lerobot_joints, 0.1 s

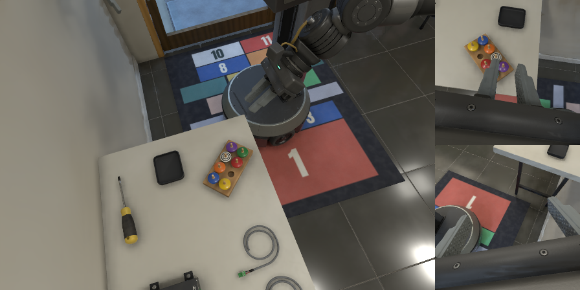R joints 97 26 -86 84 -53 41 -134, 552 -14 232, -23 77 -60, 88 42 20, 110. L joints 61 114 -52 142 -48 -9 -67, 382 503 215, 73 -3 -69, -15 -98 -12, 24. Torso joints 649. Camera 568 826 733, -10 -44 -89, -91 40 -9
{"right_j1.pos": 96.6, "right_j2.pos": 26.1, "right_j3.pos": -86.3, "right_j4.pos": 84.5, "right_j5.pos": -52.8, "right_j6.pos": 40.7, "right_j7.pos": -134.0, "right_grip.pos": 100, "left_j1.pos": 60.8, "left_j2.pos": 113.6, "left_j3.pos": -52.0, "left_j4.pos": 141.6, "left_j5.pos": -48.0, "left_j6.pos": -9.4, "left_j7.pos": -67.4, "left_grip.pos": 22, "t1.pos": 648.9}

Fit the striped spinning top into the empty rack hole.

{"right_j1.pos": 96.6, "right_j2.pos": 26.1, "right_j3.pos": -86.3, "right_j4.pos": 84.4, "right_j5.pos": -52.9, "right_j6.pos": 40.8, "right_j7.pos": -134.0, "right_grip.pos": 100, "left_j1.pos": 56.3, "left_j2.pos": 107.4, "left_j3.pos": -53.7, "left_j4.pos": 138.3, "left_j5.pos": -49.9, "left_j6.pos": -15.7, "left_j7.pos": -62.9, "left_grip.pos": 22, "t1.pos": 648.9}
